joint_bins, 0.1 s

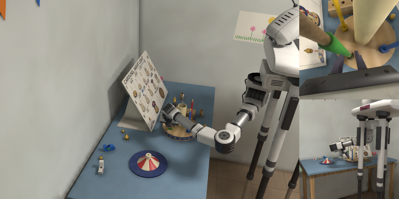R joints -70 75 94 109 78 70 56, 690 -14 876, 0 -57 -82, -100 0 0, 34. Torso joints 680. Base. Camera 508 1432 1912, 18 -84 -51, -97 -23 3

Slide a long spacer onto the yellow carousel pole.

127 130 126 129 125 130 128 78 128 128 128 128
